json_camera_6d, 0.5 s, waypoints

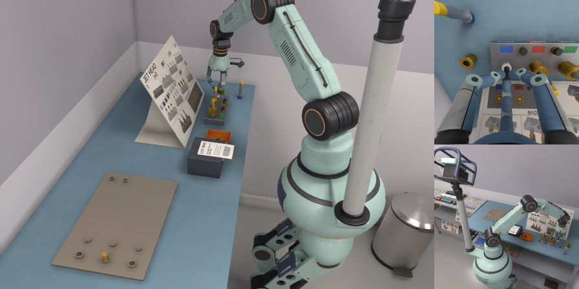R 3 -248 1537, -6 79 60, -61 45 -65, 8, tips 0 -12 146, 11 6 146, -10 6 146. Base. Camera 807, 6 -80 -60
{"arm": {"position": [0.003, -0.248, 1.537], "rotation": [0.792, 0.406, -0.457, -0.608, 0.451, -0.653], "gripper": 0.008, "thumb": [0.000, -0.012, 0.146], "index": [0.011, 0.006, 0.146], "middle": [-0.010, 0.006, 0.146]}, "base": [0.000, 0.000, 0.000]}

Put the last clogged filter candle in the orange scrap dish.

{"arm": {"position": [0.061, -0.220, 1.494], "rotation": [0.792, 0.406, -0.457, -0.608, 0.451, -0.654], "gripper": 0.000, "thumb": [0.000, -0.007, 0.145], "index": [0.004, 0.003, 0.143], "middle": [-0.005, 0.003, 0.144]}, "base": [0.000, 0.000, 0.000]}
